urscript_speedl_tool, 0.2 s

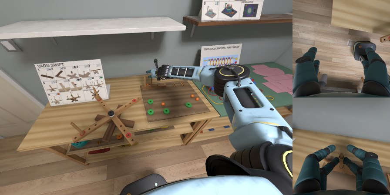R 43 436 674, -33 55 77, 92 0 39, 26, tips 19 -21 131, 19 21 131, -19 11 132, -19 -12 132. L -611 305 104, 0 100 0, 94 0 33, 112, tips 19 66 131, 19 -66 131, -19 -66 131, -19 66 131. Base. Head -19 46. Camera 588, 0 73 69, 100 0 0

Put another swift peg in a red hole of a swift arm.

speedl(in_tool([0.110, -0.037, -0.102, 0.15, 0.00, -0.10]), a=5) # right
rq_move(196) # right
set_thumb([0.000, 0.000, 0.000]) # right
set_index([0.000, 0.000, 0.000]) # right
set_middle([0.000, 0.000, 0.000]) # right
set_ring([0.000, 0.000, 0.000]) # right
speedl(in_tool([0.000, 0.000, 0.000, 0.00, 0.00, 0.00]), a=5) # left
rq_move(0) # left
set_thumb([0.000, 0.000, 0.000]) # left
set_index([0.000, 0.000, 0.000]) # left
set_middle([0.000, 0.000, 0.000]) # left
set_ring([0.000, 0.000, 0.000]) # left
set_base([0.000, 0.000, 0.00])
set_head([0.00, 0.00])
